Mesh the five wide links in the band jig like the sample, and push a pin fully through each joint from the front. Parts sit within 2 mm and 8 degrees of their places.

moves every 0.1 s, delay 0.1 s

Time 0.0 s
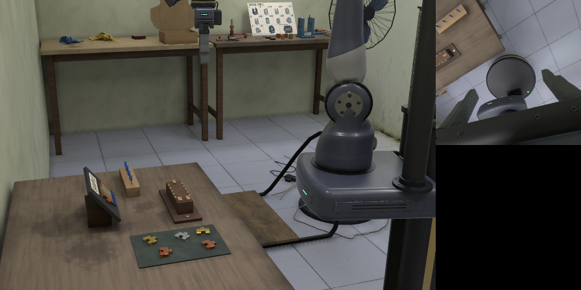C519 R489553579499600500494500600110e572485563

hold
R500502495
R500506486500499501500
R500511472501497502500
R500517458501496503500
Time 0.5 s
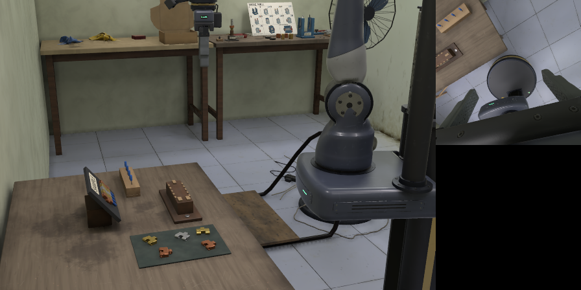C519 R489556572498600501492499600110e573484562

R499521448501495504500
R499523444500493505500
R499523443500492505500
R499524442499492506500
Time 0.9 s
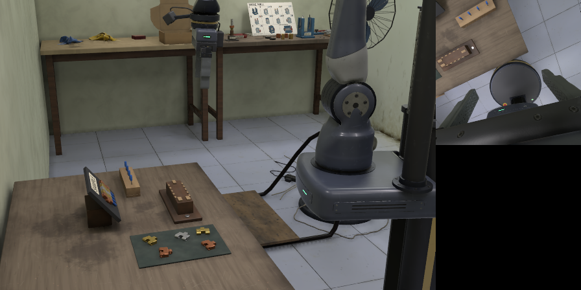C519 R488565549492600502482496598110e573484560

R499524441498491507500
R499524440498491507500
R498523441497491506500
R498524440496490506500
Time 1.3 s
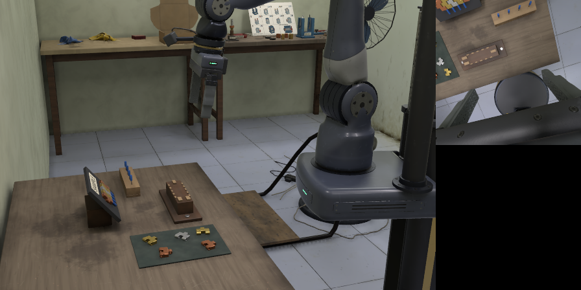C519 R487575526483599499471496596110e570485558

R499523442495490505500
R499522445495491505500
R499518454496493504500
R500512468497495502500
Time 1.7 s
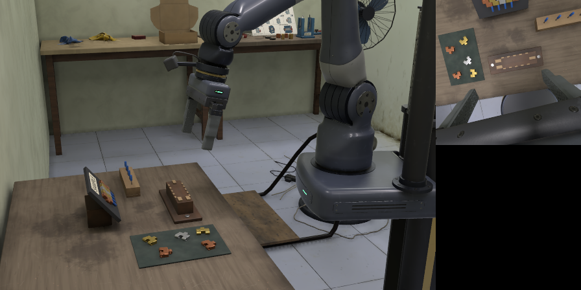C519 R487585501476597491459498591110e562487550

R499506484498497501500
R499502494
R500500500
R500499501499500500500
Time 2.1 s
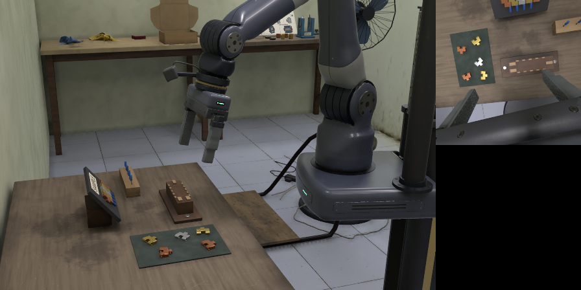C519 R487587495475596488456499590110e559488546

hold
R500499501500500500460
R502502495500500499460
R504505485501499498460
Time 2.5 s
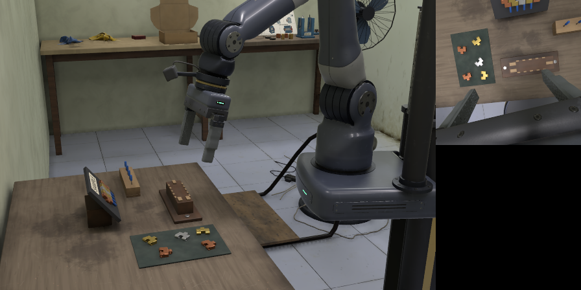C519 R487587494476596488456500590105e559488546

R506511471502498495460
R509517458503498492460
R510523451505498490460
R511527451506497489461
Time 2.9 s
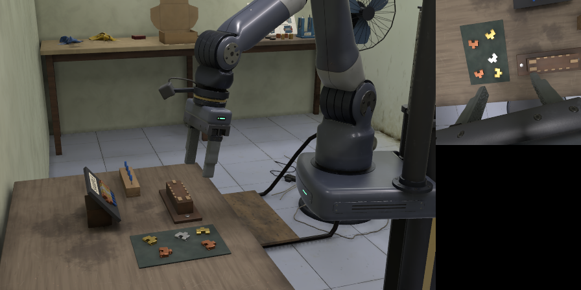C519 R490594477487599493453500588064e550494533

R510534457505497490500
R508540465505497492500
R506539476503498494500
R503532488501499497500
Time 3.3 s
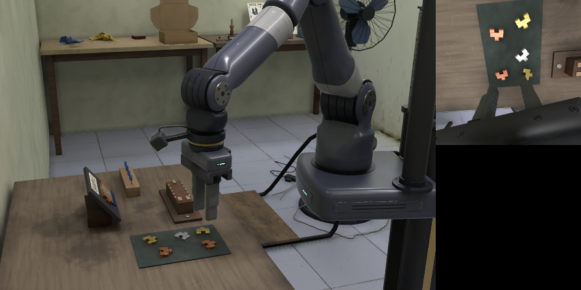C519 R493611461500600500450500586034e540507516

R501519497
R501507500
R501500501
hold
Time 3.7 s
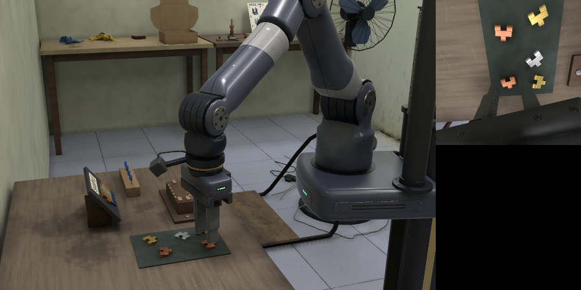C519 R493616460500600500449500586034e538510513

hold
hold
hold
R500498502
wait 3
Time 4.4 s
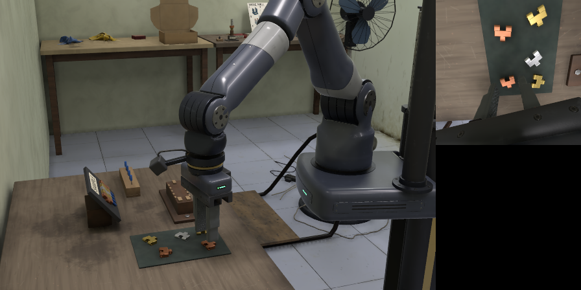C519 R493616460500600500449500586034e538509514

R501501501
R501504500
R501508500
R500510500
R500509501
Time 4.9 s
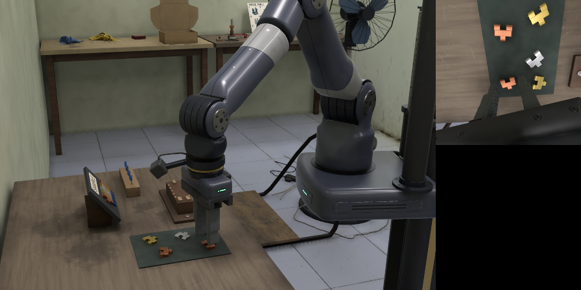C519 R493618460500600500449500586034e537511512

R501506501
R501502501
hold
R500499501500501500492
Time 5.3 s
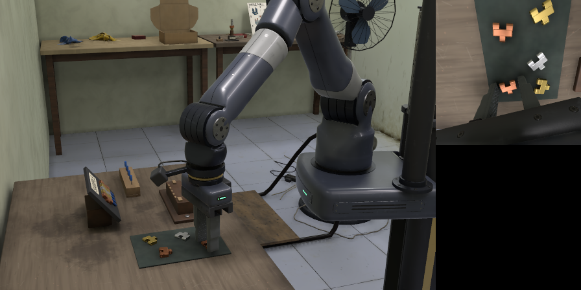C519 R494621460500600500449500586034e537511512

hold
R500499501500500500492
R501499501500500500492
hold
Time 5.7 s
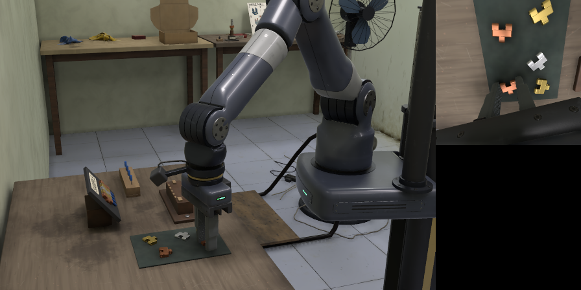C519 R493621460500600500450500587026e537512512

R500499500500500501492
hold
hold
R501499501
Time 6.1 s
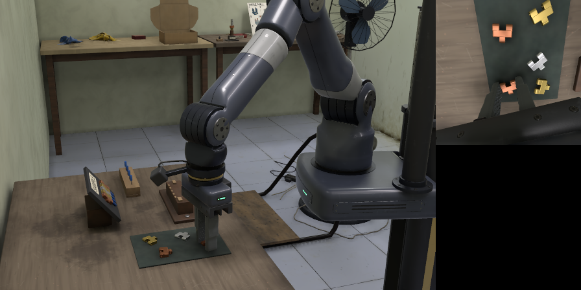C519 R493620460500600500450500587026e537512512

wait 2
R500489503
R498478507499503500500
R494470517499519500500
R491469526500536500500
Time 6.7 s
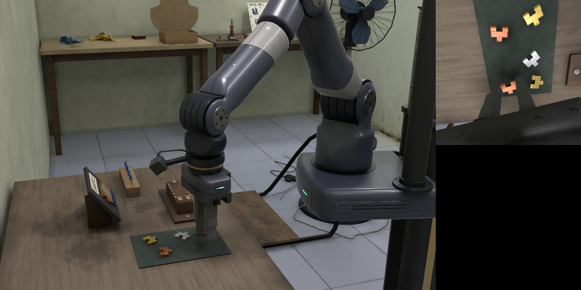C519 R493615462500600499454500589026e538509514

R489474531501545500500
R489482533501547500500
R489488534500548500500
R488491534500548500500
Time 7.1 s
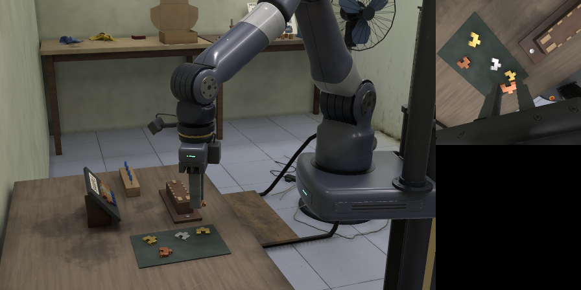C519 R488605475500600500519500598026e540502523

R488495534500548500500
R488498534500548500500
R488502535501547500500
R488507535501544500500
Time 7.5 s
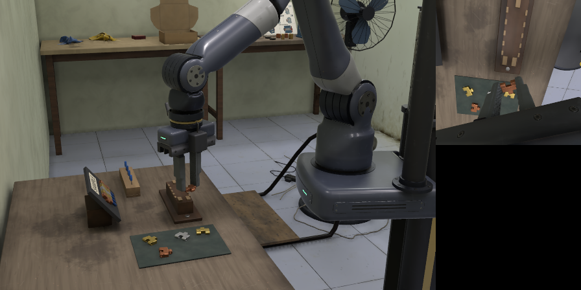C519 R482604492500600500584500554026e539499533

R491512527500528501500
R495515518500511501500
R498511508
R499505503500500500500
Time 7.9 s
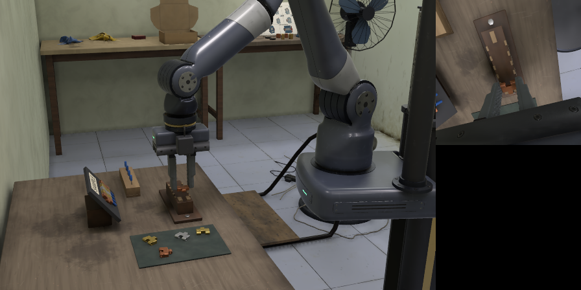C519 R479609500500600500595500530026e536499535

hold
hold
hold
R501504501
R501507501
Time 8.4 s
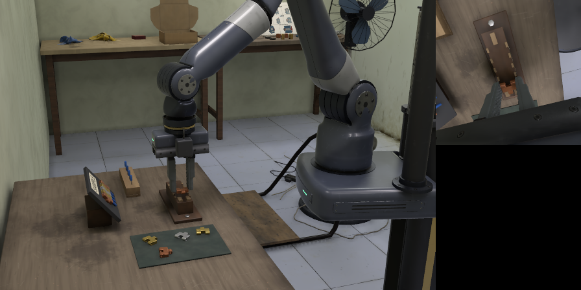C519 R479610500500600500595500530026e536500535

R501506500
R501503500
hold
hold
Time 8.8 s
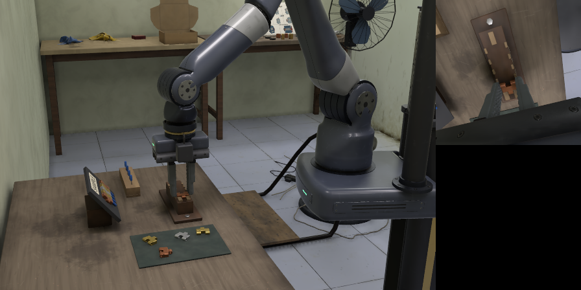C519 R479612500500600500595500530026e535501534

hold
hold
R501500501
hold
hold
R501500501500500500510
R501500501500500500508
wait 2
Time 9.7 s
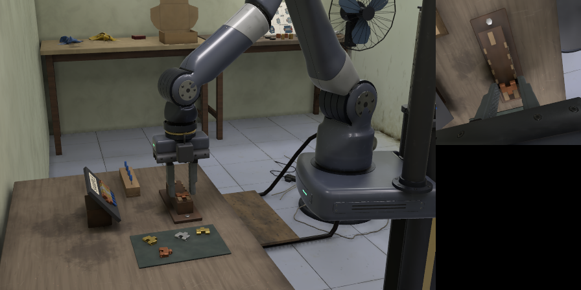C519 R479613500500600500595500530034e535501534

R502494498500501500500
R504484492
R510479479500503500500
R519481461500508500500
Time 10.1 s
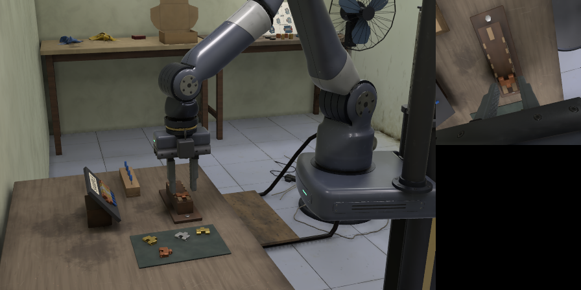C519 R480608497500600500596500529034e537500534

R523493450500510500500
R524510449500510500500
R519523460500508500500
R511527478
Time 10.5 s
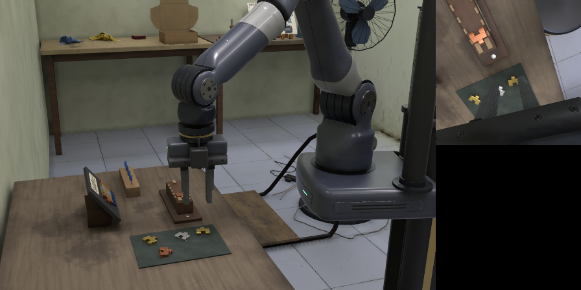C519 R490610475500600501599500514034e540503523

R504522493499501500500
R502510499
hold
R501499501
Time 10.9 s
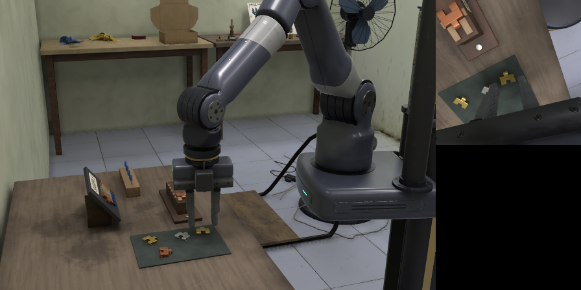C519 R491616472500600500599500513034e538505520

hold
R500500501
R500502501
R501506501
R502509501
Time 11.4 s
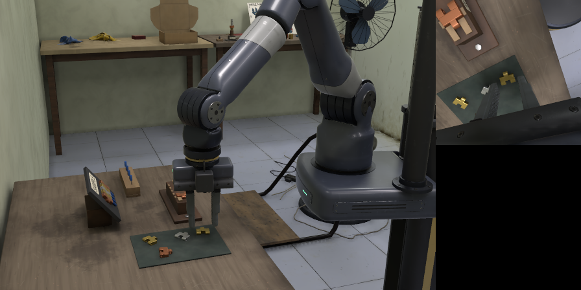C519 R492618472500600500599500513034e538506519

R502509501
R501507501
R500505501
hold
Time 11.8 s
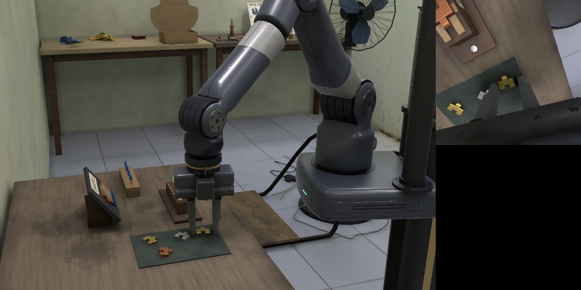C519 R492621472500600500599500513034e537507518

hold
R500499501500501500492
hold
R500499500500500500492
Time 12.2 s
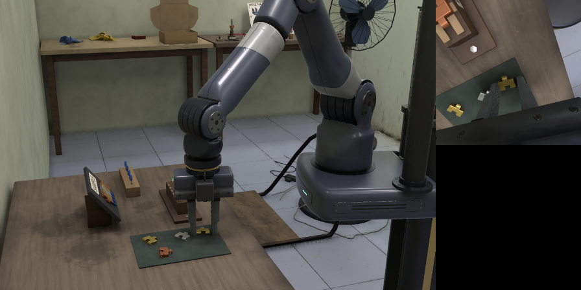C519 R492621472500600500599500513026e536507518

R500499500499500500492
hold
R501499501500500500492
R501499501
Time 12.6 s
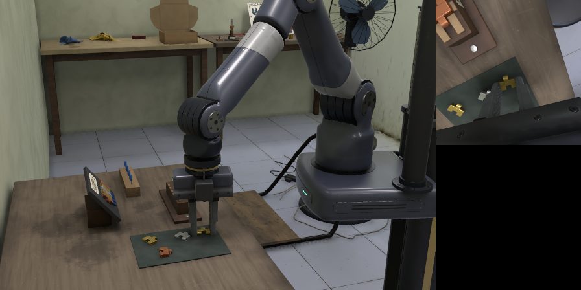C519 R491621472500600500599500512026e536507518

hold
hold
R500488503
R498478505500496500500
R497475509500479500500
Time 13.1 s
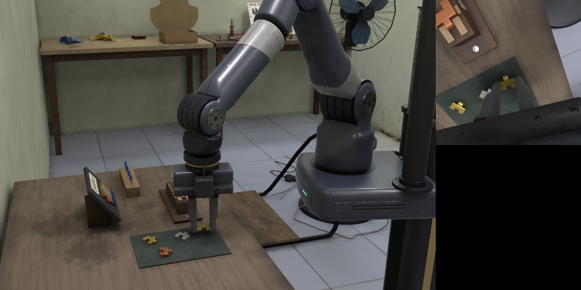C519 R491618473500600500599500513026e537507519

R495477512500462500500
R495481514500454500500
R494485515500452500500
R494488515500450500500
